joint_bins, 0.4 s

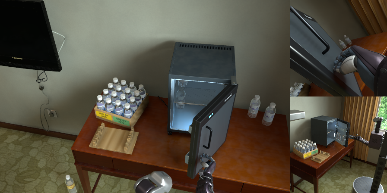R joints 6 33 -15 128 -15 -51 131, 531 -184 215, 82 55 -12, 56 -83 0, 4, tips 13 31 105, 20 48 105, 5 48 105, -8 34 56, -18 33 51. Torso joints 629. Base. Camera -408 -122 1425, 73 17 -66, 20 -98 -3

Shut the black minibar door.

161 79 99 96 90 111 120 18 128 128 128 128 128 128 128 128 128 128 128 128 128 128 128 129 128 128 128
